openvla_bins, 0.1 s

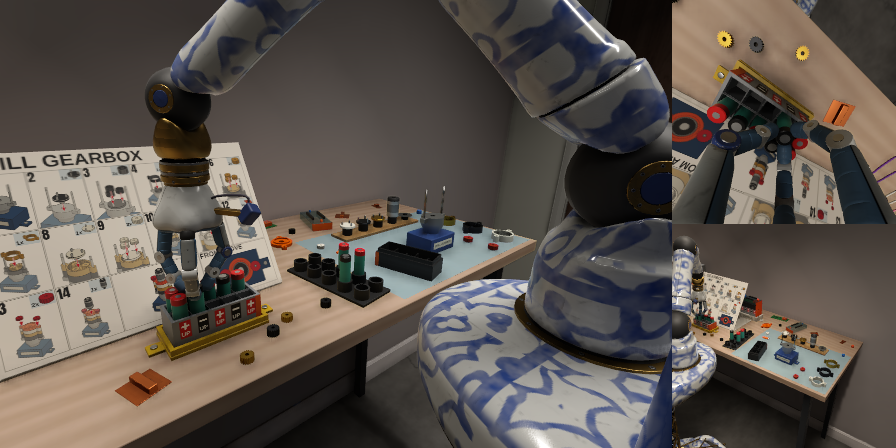R -202 88 509, -4 96 29, -69 19 -70, 16, tips 0 -15 146, 14 8 146, -14 9 146. Base. Camera 332, 2 -95 -30

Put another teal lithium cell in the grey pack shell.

128 128 128 128 128 128 32 128 127 128 128 129 128 128 129 128 128 128 128
